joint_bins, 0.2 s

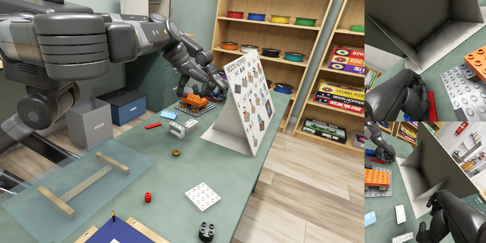R joints 107 42 -95 114 62 -71 67, 532 -101 896, 1 -1 -100, 98 20 0, 24, tips 17 19 106, 16 74 108, 6 43 74, -10 40 66, -22 39 59. L joints 102 37 -116 72 95 -31 8, 670 213 760, 0 -1 -100, -88 47 0, 0, tips 17 -39 105, 20 -50 107, 7 -44 66, -10 -42 59, -22 -41 53. Torso joints 190. Base. Camera 492 -760 1173, 1 87 -49, 100 3 8

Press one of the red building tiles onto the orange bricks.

128 128 128 128 128 128 128 65 128 128 128 128 128 128 128 128 128 128 128 128 128 128 128 128 128 128 128 128 128 128 0 128 128 128 128 128 128 128 128 128 128 128 128 128 128 128 128 128 128 128
